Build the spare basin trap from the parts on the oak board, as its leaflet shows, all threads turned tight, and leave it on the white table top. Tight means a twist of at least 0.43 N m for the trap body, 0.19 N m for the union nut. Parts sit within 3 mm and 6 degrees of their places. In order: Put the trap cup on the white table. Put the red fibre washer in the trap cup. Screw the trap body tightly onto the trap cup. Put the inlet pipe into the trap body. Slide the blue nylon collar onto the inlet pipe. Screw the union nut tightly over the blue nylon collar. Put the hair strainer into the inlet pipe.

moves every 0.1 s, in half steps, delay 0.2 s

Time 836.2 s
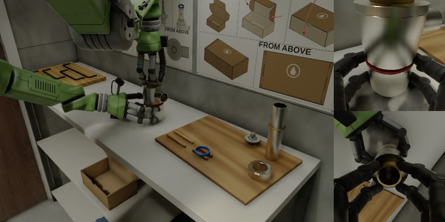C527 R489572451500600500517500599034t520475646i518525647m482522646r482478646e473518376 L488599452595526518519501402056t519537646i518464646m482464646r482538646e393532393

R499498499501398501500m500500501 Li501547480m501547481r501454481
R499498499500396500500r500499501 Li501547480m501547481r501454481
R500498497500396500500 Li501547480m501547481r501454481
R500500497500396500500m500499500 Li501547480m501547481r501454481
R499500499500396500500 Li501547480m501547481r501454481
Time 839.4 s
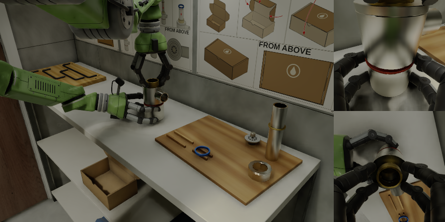C527 R489573451500600500595500532037t519473646i518526647m482526647r482474647e473513376 L488599452595526518518501402056t519537646i518464646m482464646r482538646e393533393

R499498499500500500500t500506500i500495500m500494500r500506500 Li502547480m502547481r502454481
Rt500506500i500495500m500494500r500506500 Li502547480m502547481r502454481
Rt500506500i500495500m500494500r500506500 Li502547480m502547481r502454482
R500498497500512500500t500505498i500493498m500492497r500508497 Li502547480m502547481r502454482
R500498497500542500500t500517492i500475489m500475488r500525488 Li502547480m502547481r502454481
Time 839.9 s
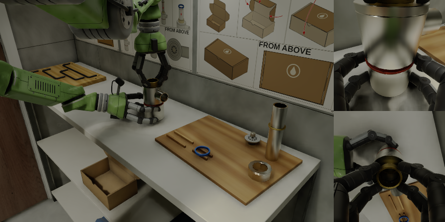C527 R489573451500600500595500532024t518480647i518520647m482518647r482482647e473513376 L488599452595526518518501402056t519537646i518464646m482464646r482538646e393533393

R500498497500570500500t500528485i500461477m500461476r500538477 Li502547480m502547481r502454481
R500498500501590499500t500532482i500457472m500458472r500541473 Li502547480m502547481r502454482
R500496500501602499500m500461474 Li502547480m502547481r502454482
R499496499500604500500r500539474 Li502547480m502547481r502454482
R500496497500604500500t497528484i500459474m500461474r500540474 Li502547480m502547481r502454482
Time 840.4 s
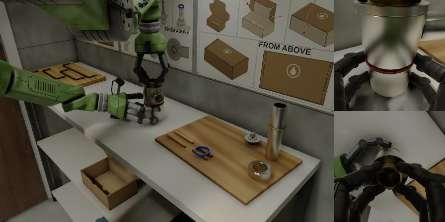C527 R489573451500600500597500475017t520484645i518517646m482514645r482486646e473514376 L488599452595526518518501402056t519537646i518464646m482464646r482538646e393533393

R501496499501604499500t497527485 Li502547480m502547481r502454481
R501496499501604499500 Li502547480m502547481r502454481
R500496497501604499500 Li502547480m502547481r502454482
R500496497501604499500 Li502547480m502547481r502454482
R501496499501604499500 Li502547480m502547481r502454482
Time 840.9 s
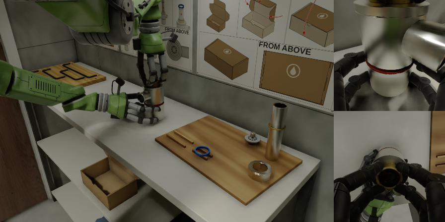C527 R489573451499600500532500405016t521485645i518517646m482514645r482486646e473516376 L488599452595526518518501402056t519537646i518464646m482464646r482538646e393533393

R501496499499604499500 Li502547480m502547481r502454481
R500496497499604499500 Li502547480m502547481r502454482
R501496496500604497500 Li502547480m502547481r502454482
R501496496500602500500 Li502547480m502547481r502454482
R500496497500604500500 Li502547480m502547481r502453482
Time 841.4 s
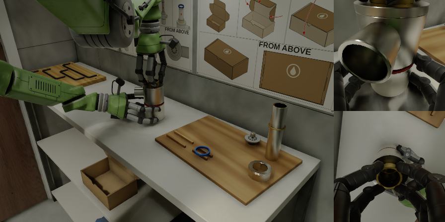C527 R489573452500600500438500422016t521485645i518517646m482514645r482486646e473517376 L488599451595526518518501402056t519537646i518464646m482464646r482538646e393533393

R500496497499604499500 Li502547480m502547481r502453482
R500496497497604500500 Li502547480m502547481r502454482
R500496497499604501500i501459474m501461474r501540474 Li502547480m502547481r502454481
R499496496500604500500i501459474m501461474r501540474 Li502547480m502547481r502453482
R499494496499604499500i501459474m501461474r501540474 Li502547480m502547481r502453482
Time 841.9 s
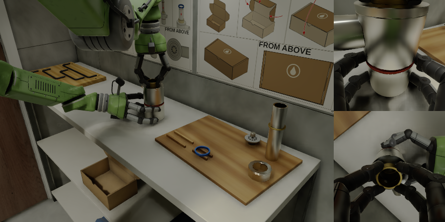C527 R489573452500600501400500509016t521485645i518517646m482514645r482486646e473518376 L488599451595526518518501402056t519537646i518464646m482464646r482538646e393533393

R499494496499604501500i502459474m502461474r502540474 Li502547480m502547481r502453482
R499496496499604501500i502459474m502461474r502540474 Li502547480m502547481r502454481
R499496496499604501500i502459474m502461474r502540474 Li502547480m502547481r502454482
R497496497499602501500i502459474m502461474r502540474 Li502547480m502547481r502454482
R497496497500604503500i502459474m502461474r502540473 Li502547480m502547481r502453482
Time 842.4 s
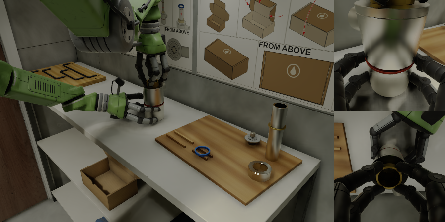C527 R489573452501600500453500588016t521485645i518517646m482514645r482486646e473519376 L488599451595526518518501402056t519537646i518464646m482464646r482538646e392533393

R497494497501604501500i502459474m502461474r502540473 Li502547480m502547481r502454482
R497496497501598501500i502459474m502461474r502540474 Li502547480m502547481r502454482
R499496499500586503500i502459474m502461474r502540474 Li502547480m502547481r502454482
R499494499500562503500t498516493i501475488m501476488r501524488 Li502547480m502547481r502454482
R499494499501532501500t500502499i500497499m500497499r500503499 Li502547480m502547481r502454482
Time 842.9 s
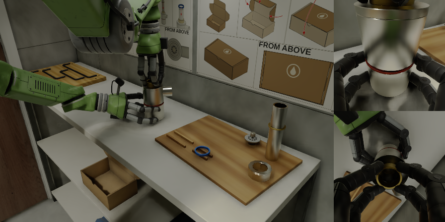C527 R489573451501600500545500590016t521485645i518517646m482514645r482486646e473519376 L488599451595526518518501402056t519537646i518464646m482464646r482538646e393533393

R499492499t500499500i500501500m500501500r500499500 Li502547480m502547481r502454482
R500492497500500500500t500499500i500501500m500501500r500499500 Li502547480m502547481r502454482
R500492497500484500500t500499500i500501500m500501500r500499500 Li502547480m502547481r502454482
R500492497500456500500t499499499i500501499m500502499r500498499 Li502547480m502547481r502454482
R500494497500428500500t499493500i500506500m500509500r500492500 Li502547480m502547481r502454481
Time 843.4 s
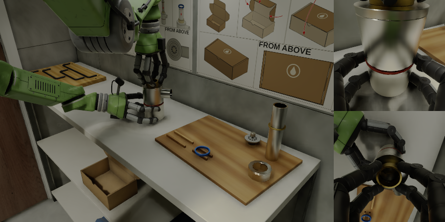C527 R489573451500600500561500579022t521482646i518520646m482517646r482483646e473519376 L488598452595526518518501402056t519537646i518464646m482464646r482538646e393533393

R500498497500410500500t498491500i500507500m500510500r500490500 Li502547480m502547481r502454482
R499502496500400500500t498493501i500505501 Li502547480m502547481r502454482
R500500497500396500500t499498500i500502500m500503500r500497500 Li502547480m502547481r502454482
R500498497500396500500t499500500 Li502547480m502547481r502454482
R500498497500396500500t500501500i500499500r500501500 Li502547480m502547481r502454482
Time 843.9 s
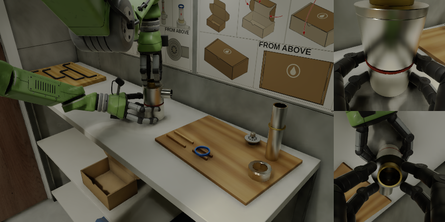C527 R489572451500600500489500599037t519473646i518527646m482526646r482473646e473518376 L488599452595526518518501402056t519537646i518464646m482464646r482538646e393533393

R500500497499396499500 Li502547480m502547481r502454482
R499500499499396499500 Li502547480m502547481r502454482
R499498499500398500500 Li502547480m502547481r502454482
R500498497500398500500 Li502547480m502547481r502454482
R500498497500398500500 Li502547480m502547481r502454482
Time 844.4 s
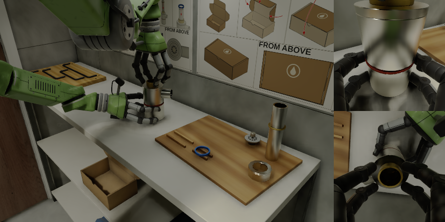C527 R489572452500600500410500545036t519474646i518526646m482526646r482474646e473517376 L488599452595526518518501402056t519537646i518464646m482464646r482538646e393533393

R499498496500396500500 Li502547480m502547481r502454482
R500498497500396500500 Li502547480m502547481r502454482
R499498499500396500500 Li502547480m502547481r502454482
R500500497500396500500 Li502547480m502547481r502454482
R500498497500398500500 Li502547480m502547481r502454482
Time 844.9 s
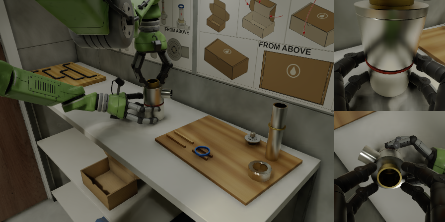C527 R489572451500600500413500450036t519474646i518526646m482526646r482474646e473516376 L488599452595526518518501402056t519537646i518464646m482464646r482538646e393533393

R499498499500398500500 Li502547480m502547481r502454482
R499498499500396500500 Li502547480m502547481r502454482
R500498497501396499500 Li502547480m502547481r502454482
R500498497501396499500 Li502547480m502547481r502454482
R499500496500398500500 Li502547480m502547481r502454482
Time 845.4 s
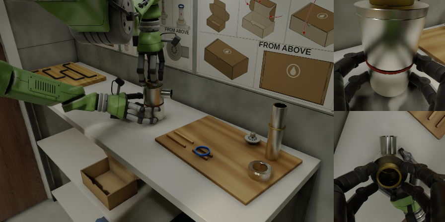C527 R489572452500600500494500400036t519474646i518526646m482526646r482474646e473515376 L488599452595526518518501402056t519537646i518464646m482464646r482538646e393533393

R500498497500398500500 Li502547480m502547481r502454482
R500498497500396500500 Li502547480m502547481r502454482
R499500499500396500500 Li502547480m502547481r502454482
R499500499500396500500 Li502547480m502547481r502454482
R500500497500396500500 Li502547480m502547481r502454482
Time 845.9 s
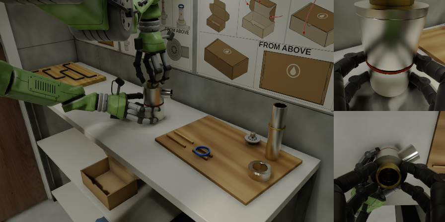C527 R489572451500600500580500440036t519474646i518526646m482526646r482474646e473513376 L488599452595526518518501402056t519537646i518464646m482464646r482538646e393533393

R500502497500404500500 Li502547480m502547481r502454482
R500502497500416500500 Li502547480m502547481r502454482
R500500497500438500500 Li502547480m502547481r502454482
R499498499500470500500 Li502547480m502547481r502454482
Li502547480m502547481r502454482
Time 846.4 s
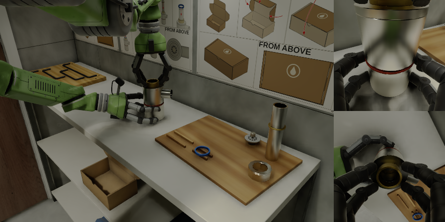C527 R489573451500600500597500524036t519474646i518526646m482526646r482474646e473511376 L488599452595526518518501402056t519537646i518464646m482464646r482538646e393533393

Li502547480m502547481r502454482
R500498497 Li502547480m502547481r502454482
Li502547480m502547481r502454482
Li502547480m502547481r502454482
R501498496 Li502547480m502547481r502454482
Li502547480m502547481r502454482
Li502547480m502547481r502454482
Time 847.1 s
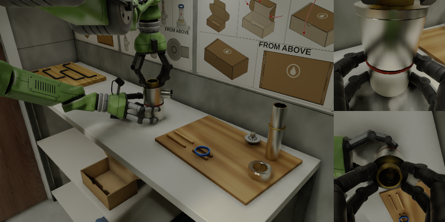C527 R489573451500600500595500532036t519474646i518526646m482526646r482474646e473511375 L488599452595526518518501402056t519537646i518464646m482464646r482538646e393533393

Li502547480m502547481r502454482
Li502547480m502547481r502454482
Rt500501500i500498500m500499500r500502500 Li502547480m502547481r502454482
R499500499t500504500i500495500m500496500r500505500 Li502547480m502547481r502454482
R497500500500502500500 Li502547480m502547481r502454482
Rt500504500i500495500m500496500r500504500 Li502547480m502547481r502454482
R499498499501498501500t500504500i500495500m500496500r500504500 Li502547480m502547481r502454482
Rt500504500i500495500m500496500r500504500 Li502547480m502547481r502454482
